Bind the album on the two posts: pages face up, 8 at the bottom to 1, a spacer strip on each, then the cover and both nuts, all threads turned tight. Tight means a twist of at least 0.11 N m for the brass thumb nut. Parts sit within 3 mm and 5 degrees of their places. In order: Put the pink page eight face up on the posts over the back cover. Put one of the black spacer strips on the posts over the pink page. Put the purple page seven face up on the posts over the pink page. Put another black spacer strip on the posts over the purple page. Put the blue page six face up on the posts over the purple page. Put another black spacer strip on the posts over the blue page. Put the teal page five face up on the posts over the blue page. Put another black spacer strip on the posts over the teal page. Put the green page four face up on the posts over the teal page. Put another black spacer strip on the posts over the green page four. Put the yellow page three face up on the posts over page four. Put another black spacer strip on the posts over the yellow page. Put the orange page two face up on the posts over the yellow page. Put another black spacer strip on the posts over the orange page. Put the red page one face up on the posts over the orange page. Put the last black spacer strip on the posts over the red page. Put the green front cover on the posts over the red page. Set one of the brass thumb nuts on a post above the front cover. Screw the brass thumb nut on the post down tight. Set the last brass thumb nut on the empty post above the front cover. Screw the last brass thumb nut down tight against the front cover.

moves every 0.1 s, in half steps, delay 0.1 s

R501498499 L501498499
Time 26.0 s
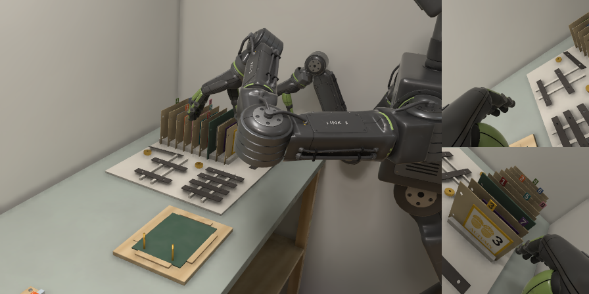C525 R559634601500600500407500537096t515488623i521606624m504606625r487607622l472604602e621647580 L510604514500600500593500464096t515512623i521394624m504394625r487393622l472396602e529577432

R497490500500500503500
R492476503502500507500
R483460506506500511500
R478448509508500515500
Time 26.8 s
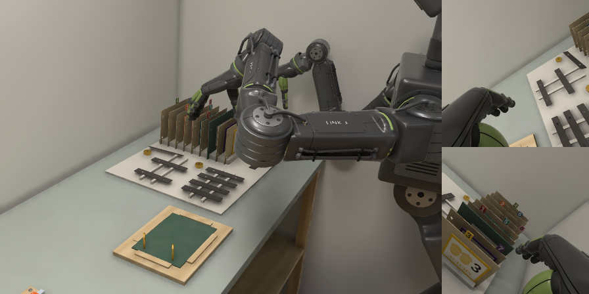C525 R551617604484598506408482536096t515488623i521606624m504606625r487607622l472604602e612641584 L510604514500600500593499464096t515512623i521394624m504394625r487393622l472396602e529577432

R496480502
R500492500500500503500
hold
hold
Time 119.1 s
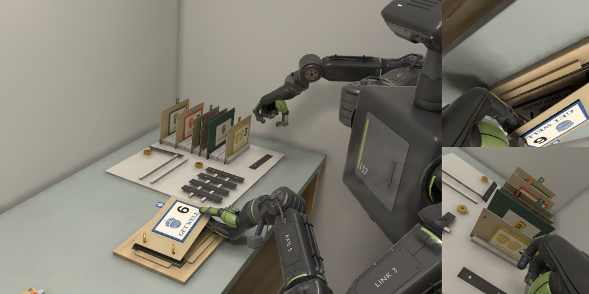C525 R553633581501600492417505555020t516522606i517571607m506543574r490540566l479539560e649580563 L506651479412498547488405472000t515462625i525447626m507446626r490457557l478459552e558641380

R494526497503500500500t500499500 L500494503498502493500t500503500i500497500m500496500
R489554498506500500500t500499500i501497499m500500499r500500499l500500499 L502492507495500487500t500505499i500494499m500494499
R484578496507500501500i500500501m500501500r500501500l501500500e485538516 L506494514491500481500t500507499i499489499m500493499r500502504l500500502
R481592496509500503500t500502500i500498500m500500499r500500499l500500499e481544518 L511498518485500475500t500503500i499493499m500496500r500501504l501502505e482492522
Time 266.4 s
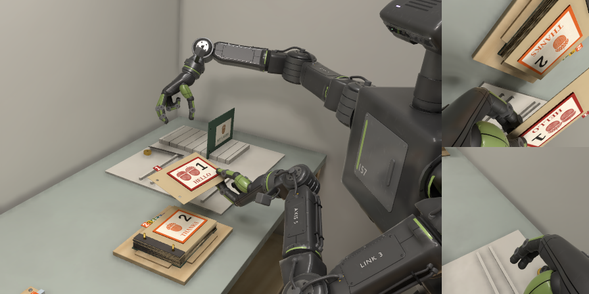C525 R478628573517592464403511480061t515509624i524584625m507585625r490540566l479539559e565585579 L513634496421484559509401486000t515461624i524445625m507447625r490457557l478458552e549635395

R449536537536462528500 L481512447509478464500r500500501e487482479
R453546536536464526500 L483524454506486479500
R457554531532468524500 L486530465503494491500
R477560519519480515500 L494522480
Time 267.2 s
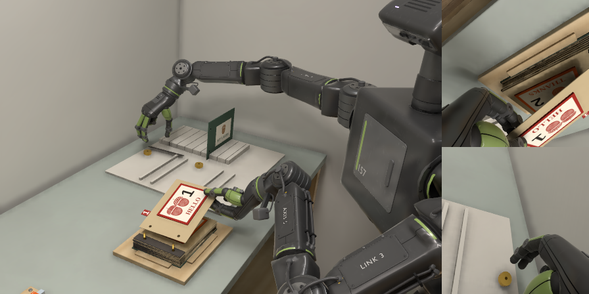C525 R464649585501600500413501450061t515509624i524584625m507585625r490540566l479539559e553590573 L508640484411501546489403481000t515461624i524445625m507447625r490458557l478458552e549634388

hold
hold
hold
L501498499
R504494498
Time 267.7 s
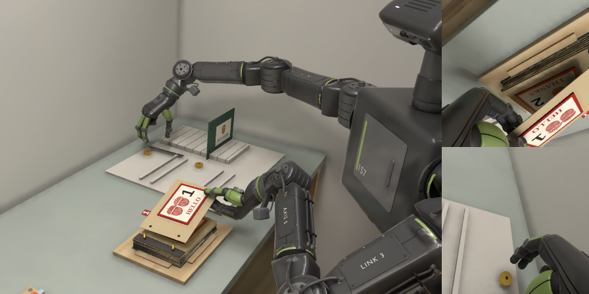C525 R464648585500600500413500450061t515509624i524584625m507585625r490540566l479539559e552590573 L508640484411501546489403481000t515461624i524445625m507447625r490458557l478458552e549634388

hold
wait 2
Rt504502500i500503500
Rt527515500i500512499m500509501r500500502l500499501
Rt549539489i501533492m499531500r498506531l500499513
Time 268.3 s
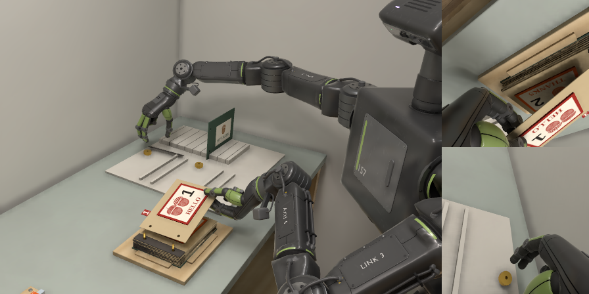C525 R464648585500600500413500450061t517510624i524586625m507585625r490540566l479539559e553590573 L508640484411501546489403481000t515461624i524445625m507447625r490458557l478458552e549634388

Rt551561471i502548479m498553488r494545554l493517538
Rt524571456i502543475m498555477r490594534l483559539
Rt491561458i501524482m498531483r493592503l478580512
Rt487534475i501510491m499513490r499560478l486564488
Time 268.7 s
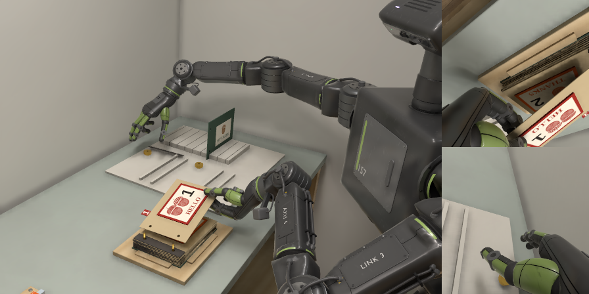C525 R464648585500600500413500450046t574580590i526637603m505644611r481607620l467575605e553590573 L508640484411501546489403481000t515461624i524445625m507447625r490458557l478458552e549634388

Rt493511491i500501499m500504496r500511492l495522489
Rt496498504i501493507m500484511r500495503l500504497
Rt492490513i502484514m500426517r504450519l503481512
Rt483485517i503480515m501394482r508410493l512440508
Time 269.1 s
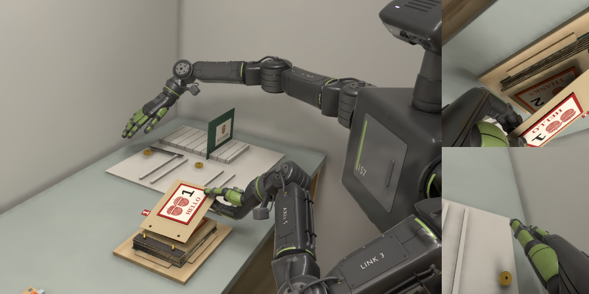C525 R464648585500600500413500450025t562598578i527637604m504639614r481632608l458616592e553590573 L508640484411501546489403481000t515461624i524445625m507447625r490458557l478458552e549634388

Rt474482515i502479514m501417446r509412455l518422476
Rt479487505i500484509m501464447r507452441l515444452
Rt489491501r502490460l509481460
Rt497498498i499495502m500500493
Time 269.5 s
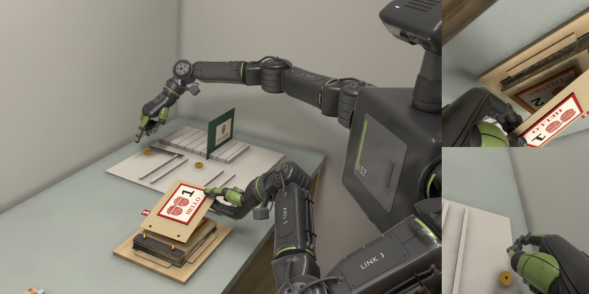C525 R464648585500600500413500450000t535581595i529613620m505540571r490537567l477536565e553590573 L508640484411501546489403481000t515461624i524445625m507447625r490458557l478458552e549634388

Rt499498500m500501494r500500495l501501495
R516500504t500498500l500501496 L503500500499500504500
R540504518503500497500i500499500l500500498 L506508500495500509500
R566508535505500491500l500500499 L509512503492498512500
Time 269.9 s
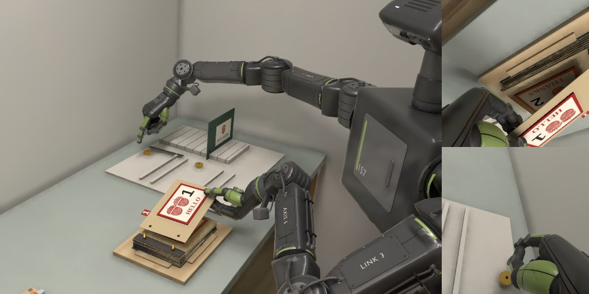C525 R466649586501600501413501450000t533579594i528610621m505540564r490537559l478537555e556590575 L508641484411499546491402481000t515461624i524445625m507447625r490458557l478458552e550635389

R588512547505500489500l500500499 L509508503493498513500
R597516552507500487500 L503504497496500510500
R594518549507500487500 L494502483
R573524536507500490500 L489502473
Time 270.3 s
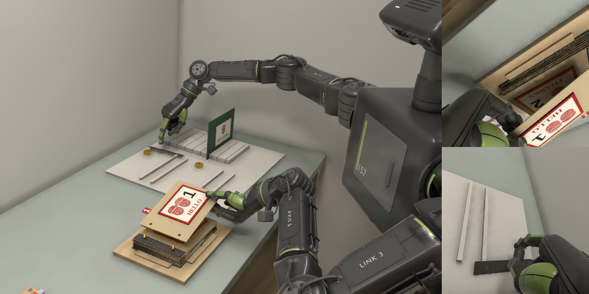C525 R484652597509599505414511451000t533578594i528610621m505540564r490537559l478537554e569589581 L509643484411495546499401486000t515461624i524445625m507447625r490458557l478458552e550635388

R540534518 L488502472
R511532502 L492502482
R498516493
R495502487 L500498497
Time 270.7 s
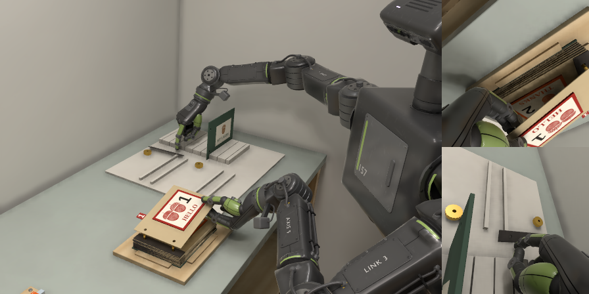C525 R492659600513599508414515451000t533578594i528610621m505540564r490537559l478537554e571590581 L506644479411495546498401486000t515461624i524445625m507447625r490458557l478458552e550635384

R498496487
R501496490
R500496492
hold
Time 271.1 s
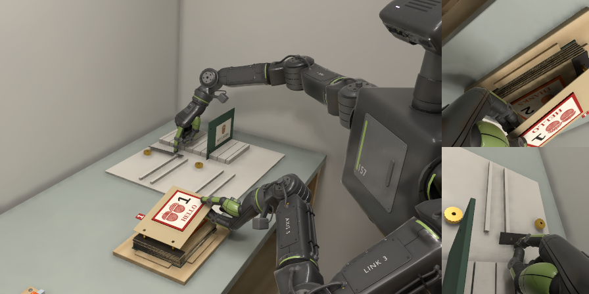C525 R491659598512599507414514451000t533578594i528609621m505540564r490537559l478537554e571589581 L506644479411495546498401486000t515461624i524445625m507447625r490458557l478458552e550635384

R500496494i501501500
hold
hold
Lt499493498
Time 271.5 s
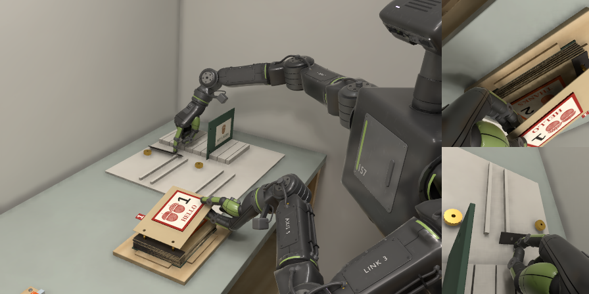C525 R490659598512599507414514451000t533578594i529610621m505540564r490537559l478537554e571589581 L506644479411495546498401486000t515461624i524445625m507447625r490458557l478458552e550635384

hold
R501498496
R501498493
R501498493
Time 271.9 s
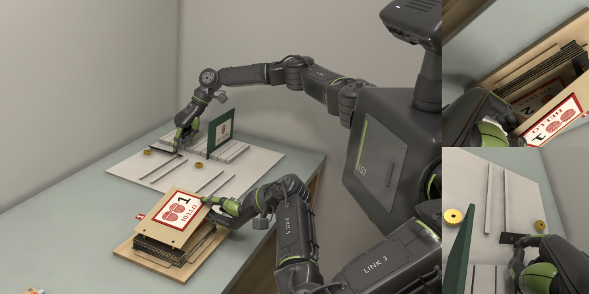C525 R490659598512599507414514451000t533578594i529609622m505540564r490537559l478537554e571589581 L506644479411495546498401486000t515461624i524445625m507447625r490458557l478458552e550635384

R500498494
hold
R503498497
R506498503i501502499
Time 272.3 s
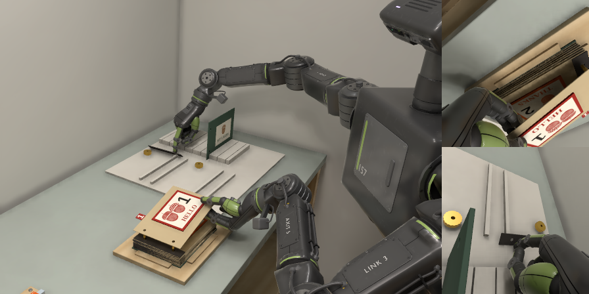C525 R490659597512599507414514451000t533578594i528608622m505540564r490537559l478537554e571589581 L506644479411495546498401486000t515461624i524445625m507447625r490458557l478458552e550635384

R507498507
R506496508i501502499
R504494504i499500500
Ri500499500 L504498498
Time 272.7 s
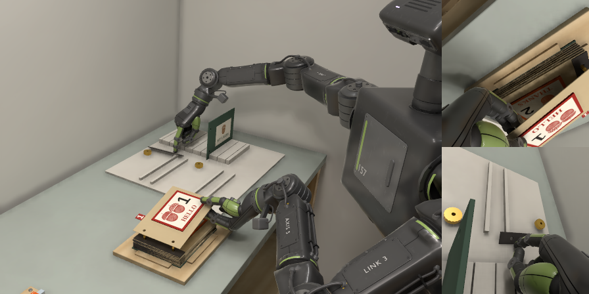C525 R491659599512599507414514451000t533578594i529611621m505540564r490537559l478537554e571590581 L506644479411495546498401486000t515461624i524445625m507447625r490458557l478458552e550635384

hold
R504496498
hold
R506496500501498499500
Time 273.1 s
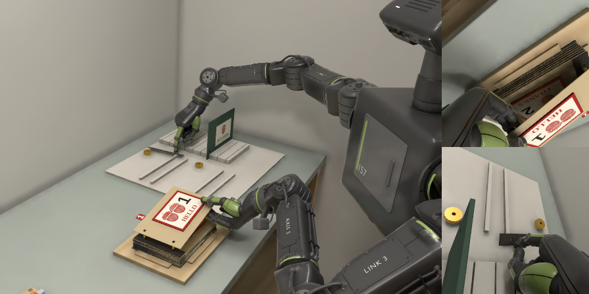C525 R491659599512599507414514451000t533578594i529609621m505540564r490537559l478537554e571589582 L506644479411495546498401486000t515461624i524445625m507447625r490458557l478458552e551635384

R514492500501494496500
R524490498501490496500
R531490490503488497500
R532492481503488497500
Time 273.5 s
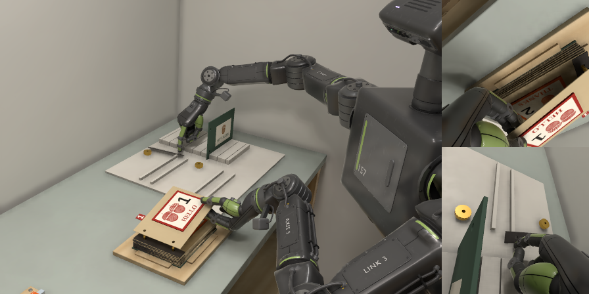C525 R495658599515598510418518446000t533578594i529609621m505540564r490537559l478537554e574589582 L506644479411495546498401486000t515461624i524445625m507447625r490458557l478458552e551635384

R529496475501490496500
R519500474501492496500
R506504476
R498504482
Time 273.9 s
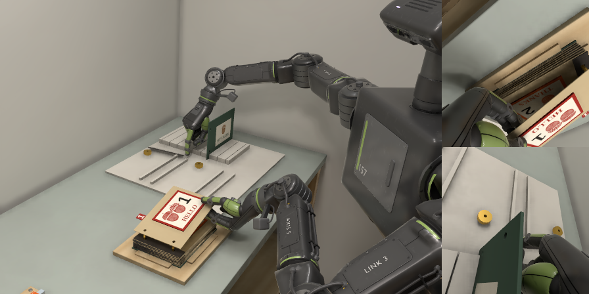C525 R499658594516598512422520441000t533578594i529609621m505540564r490537559l478537554e577588583 L506644479411495546498401486000t515461624i524445625m507447625r490458557l478458552e551635384

R493502493
R486498503
R482496508
R479496508
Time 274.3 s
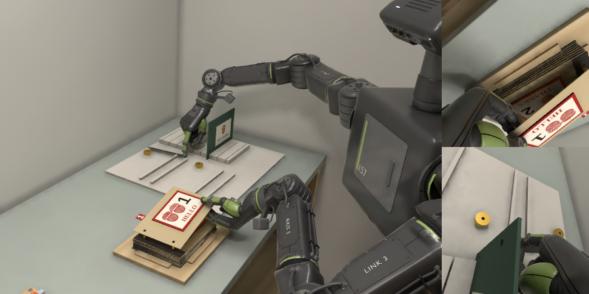C525 R496659594517598512422520441000t533578594i529609621m505540564r490537559l478537554e574589582 L506644479411495546498401486000t515461624i524445625m507447625r490458557l478458552e551635384

R480498506
R483496506
R487496505
R493496504
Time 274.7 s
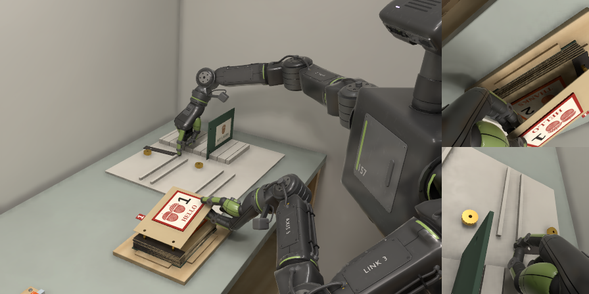C525 R492659596517598512422520441000t533578594i529609621m505540564r490537559l478537554e569590581 L506644479411495546498401486000t515461624i524445625m507447625r490458557l478458552e550635384

R499498501
hold
hold
R506492500
R507488504501500501500
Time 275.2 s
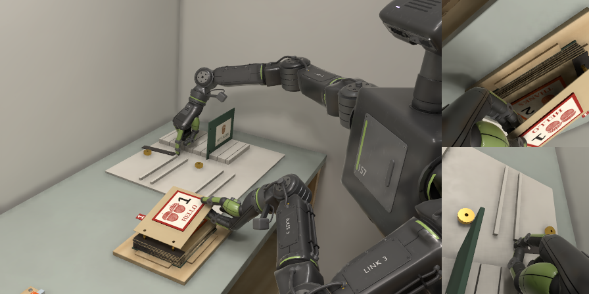C525 R491659596517598512422520441000t533578594i529609621m505540564r490537559l478537554e568590580 L506644479411495546498401486000t515461624i524445625m507447625r490458557l478458552e551635384

R500488514
R491492527
R483500530
R478504526
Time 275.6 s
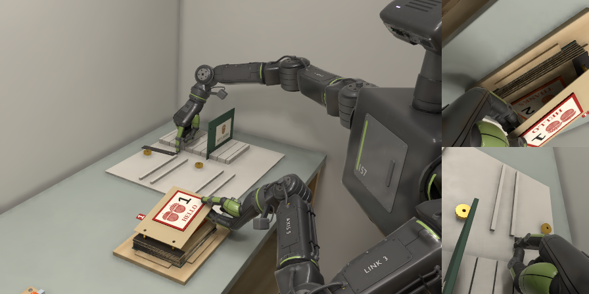C525 R490658601516598512422520441000t533578594i529609621m505540564r490537559l478537554e563591579 L506644479411495546498401486000t515461624i524445625m507447625r490458557l478458552e551635384

R485504513
R492502500
R495498490
R495496482i499500500
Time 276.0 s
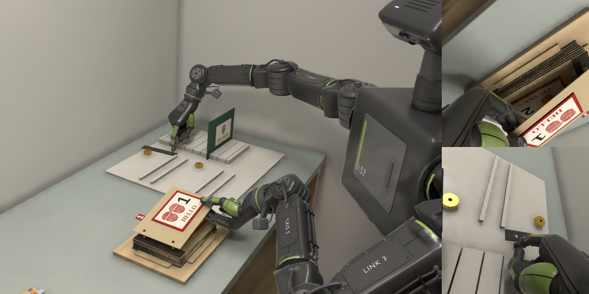C525 R486659603516598512422520441000t533578594i529609621m505540564r490537559l478537554e558593576 L506644479411495546498401486000t515461624i524445625m507447625r490458557l478458552e550635384

R492496476i499501500
R489498476
R489498476
R491496475
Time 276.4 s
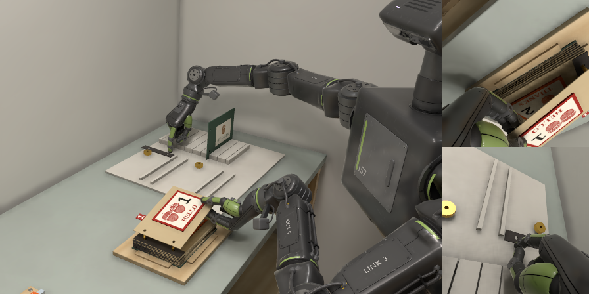C525 R484659599516598512422520441000t533578594i528609621m505540564r490537559l478537554e558593576 L506644479411495546498401486000t515461624i524445625m507447625r490458557l478458552e551635384

R494496480i501501500
R497496489
R501490496
R504482498
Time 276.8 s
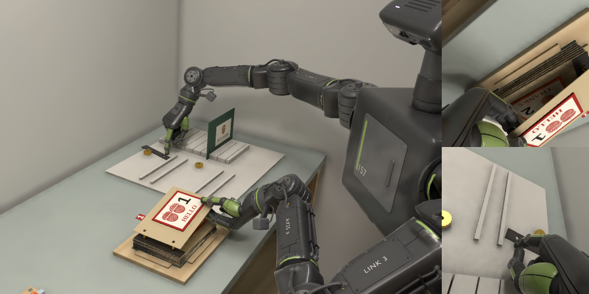C525 R482659596516598512422520441000t533578594i529610621m505540564r490537559l478537554e558592576 L506644479411495546498401486000t515461624i524445625m507447625r490458557l478458552e551635384

R504472498
R500466494499498501500
R479470478497494509500
R458480458496488516500
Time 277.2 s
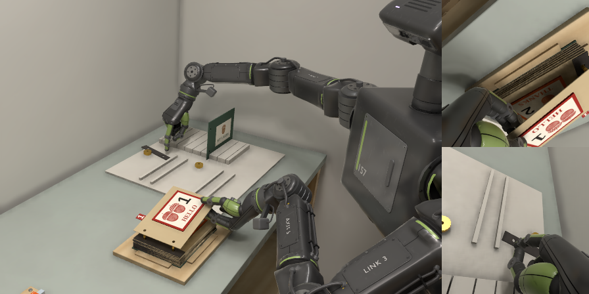C525 R482654596515598512422519440000t533578594i529610621m505540564r490537559l478537554e559591576 L506644479411495546498401486000t515461624i524445625m507447625r490458557l478458552e550635384

R437486438496484521500
R428486430495482526500
R437488436495484523500
R455490452498488517500e473502485
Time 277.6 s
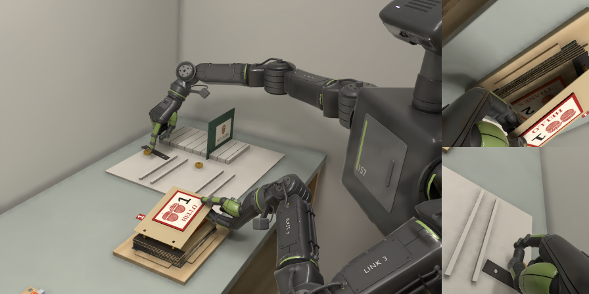C525 R467651582498600509428505431000t533578594i529610621m505540564r490537559l478537554e553593573 L506644479411495546498401486000t515461624i524445625m507447625r490458557l478458552e551635384

R478492474499494510500
hold
hold
hold
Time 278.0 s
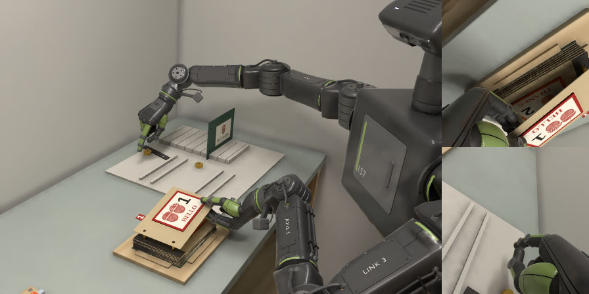C525 R462650578491599508431500428000t533578594i529610621m505540564r490537559l478537554e552592572 L506644479411495546498401486000t515461624i524445625m507447625r490458557l478458552e550635384

hold
Rt499493508i497499501m500500501
Rt496472524i493498501m500501503r500501501l500500501
Rt491443531i490496502m501501506r500501503l501500501
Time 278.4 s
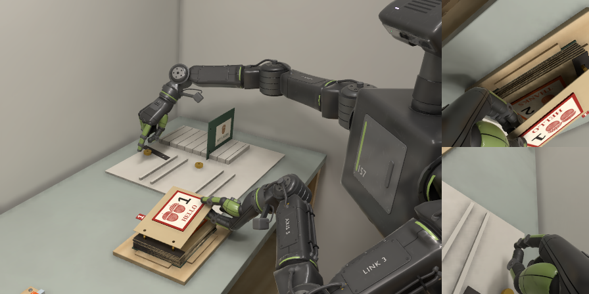C525 R462650578491599508431500428000t532570604i526610622m505541565r490538559l478537554e552592572 L506644479411495546498401486000t515461624i524445625m507447625r490458557l478458552e550635384

Rt487428522i491496502m501502508r500502506l501500502
R501496499t486437506i493497501m501502507l501501504
Rt490461496m500502505l501501503
hold
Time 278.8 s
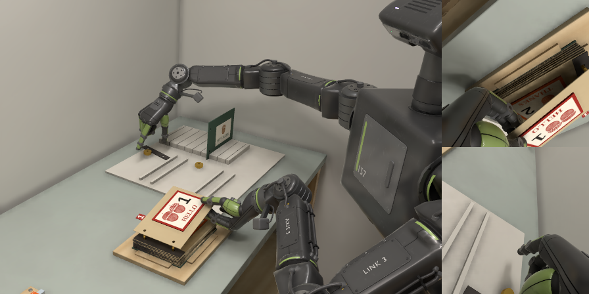C525 R462650578492599508430500428065t517494625i516605624m506543573r490539565l479538558e551592572 L506644479411495546498401486000t515461624i524445625m507447625r490458557l478458552e550635384

Rr500501501l500501501
hold
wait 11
Rt500502501i500498501
Rt500516501i500483499 L501500499
